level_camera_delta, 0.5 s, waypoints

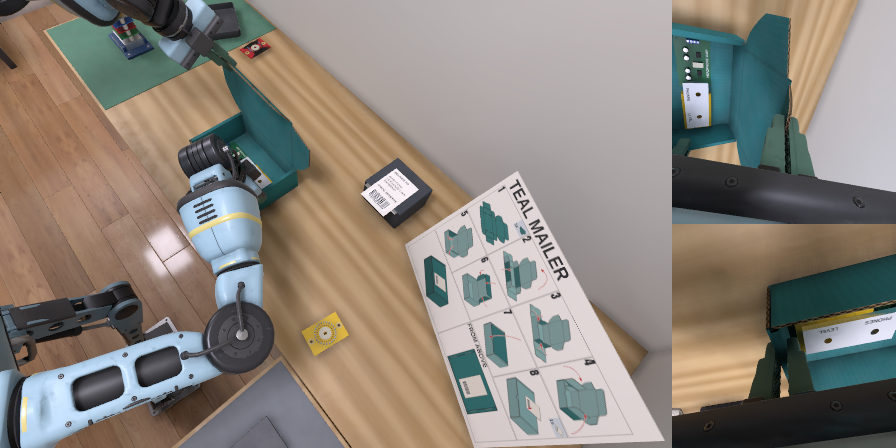R -146 707 421, 27 94 22, -65 1 76, 9. L -198 512 620, 46 84 26, 64 -53 56, 2. Base. Camera 769, 4 89 45, 100 -5 0

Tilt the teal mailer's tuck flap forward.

R500500500500500500497 L488521490549499445498
